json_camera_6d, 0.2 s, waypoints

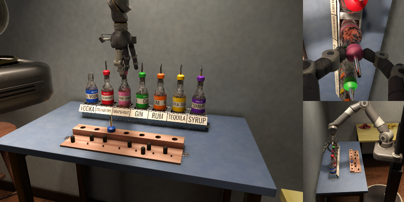R -127 -140 965, 1 92 39, 23 -38 90, 25, tips 0 -23 174, 30 95 177, 0 25 177, -30 94 176. Camera 406, 1 -95 -31
{"arm": {"position": [-0.127, -0.140, 0.965], "rotation": [-0.973, -0.080, 0.216, 0.230, -0.382, 0.895], "gripper": 0.025, "thumb": [0.000, -0.023, 0.174], "index": [0.030, 0.095, 0.177], "middle": [0.000, 0.025, 0.177], "ring": [-0.030, 0.094, 0.176]}}

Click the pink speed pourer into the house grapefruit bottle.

{"arm": {"position": [-0.127, -0.138, 0.966], "rotation": [-0.973, -0.080, 0.216, 0.230, -0.382, 0.895], "gripper": 0.023, "thumb": [0.000, -0.024, 0.174], "index": [0.030, 0.095, 0.177], "middle": [0.000, 0.026, 0.177], "ring": [-0.030, 0.095, 0.176]}}
